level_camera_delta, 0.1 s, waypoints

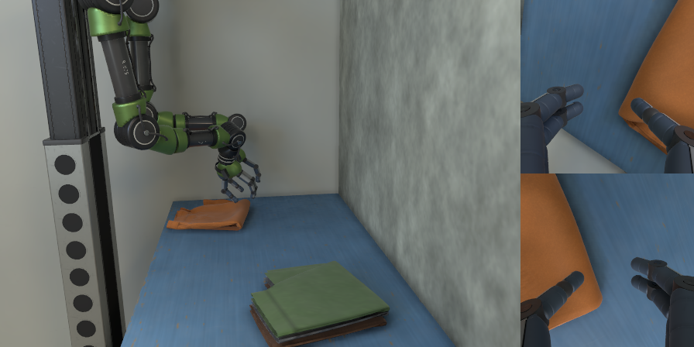R -75 503 1682, 41 90 14, 88 -35 -32, 54, tips 0 -36 146, 12 35 147, -12 35 147. L -59 501 1841, 47 88 -11, -87 43 -25, 55, tips 0 36 145, 12 -35 146, -12 -35 146. Base. Camera 1408, -1 24 97, 100 3 0

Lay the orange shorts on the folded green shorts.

R489510494489490507501t500500500i500500500m500500500 L488510506510512510501t500501500i500500500m500500500
